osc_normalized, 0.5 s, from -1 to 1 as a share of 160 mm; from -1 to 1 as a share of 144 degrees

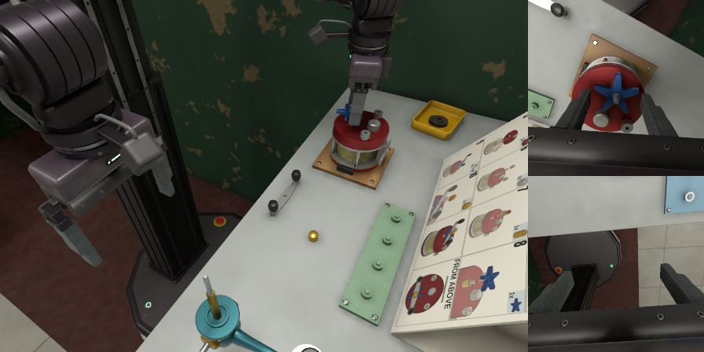R 209 -243 177, 0 0 -100, 0 -100 0, 110. L 343 197 125, 0 0 -100, -35 94 0, 63. Base. Camera 485 -369 489, -39 60 -70, 86 51 -3

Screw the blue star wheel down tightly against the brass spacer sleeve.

[0.000, 0.000, 0.000, 0.000, 0.000, 0.000, -1.00, -0.035, 0.024, 0.002, 0.000, 0.000, 0.420, -0.14, 0.000, 0.000, 0.000]
